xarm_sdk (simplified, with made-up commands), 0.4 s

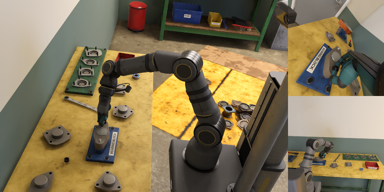R 463 -53 66, 1 3 -100, 22 97 3, 4, tips 14 27 90, 15 51 91, 5 38 53. Base. Camera 355 809 836, -4 -81 -58, -99 -3 11
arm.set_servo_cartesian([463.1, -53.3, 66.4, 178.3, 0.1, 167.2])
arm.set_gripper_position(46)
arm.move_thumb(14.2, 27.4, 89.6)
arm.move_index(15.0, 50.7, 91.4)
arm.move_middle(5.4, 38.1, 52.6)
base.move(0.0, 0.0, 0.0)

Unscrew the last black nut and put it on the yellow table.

arm.set_servo_cartesian([461.9, -51.4, 67.1, 178.0, 0.0, 223.6])
arm.set_gripper_position(0)
arm.move_thumb(16.6, 41.4, 81.8)
arm.move_index(18.3, 35.1, 82.2)
arm.move_middle(5.5, 37.7, 53.0)
base.move(0.2, -0.1, 0.0)
